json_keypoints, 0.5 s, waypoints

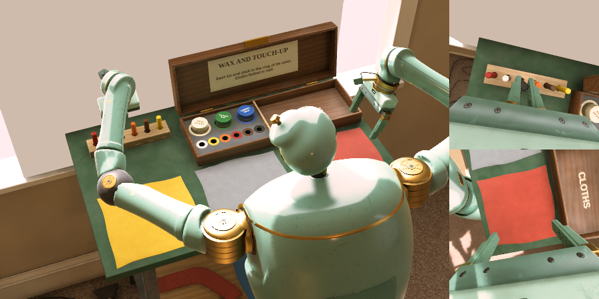R 443 -283 936, 0 34 -94, 100 1 1, 110. L 730 370 910, 42 1 -91, 1 -100 -1, 14. Base. Camera -763 533 2272, 66 -22 -72, -33 -94 -2
{"right": {"points": [442.7, -324.1, 1048.3, 378.2, -283.7, 935.0, 508.2, -282.2, 936.1]}, "left": {"points": [679.2, 368.1, 1018.5, 730.1, 352.8, 909.6, 729.7, 386.6, 909.9]}, "base": [0.0, 0.0, 0.000]}

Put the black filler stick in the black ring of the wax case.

{"right": {"points": [442.7, -324.0, 1048.3, 378.2, -283.6, 935.0, 508.1, -282.1, 936.1]}, "left": {"points": [617.8, 315.0, 1031.1, 668.5, 302.4, 922.1, 668.1, 330.8, 922.4]}, "base": [0.0, 0.1, 0.000]}
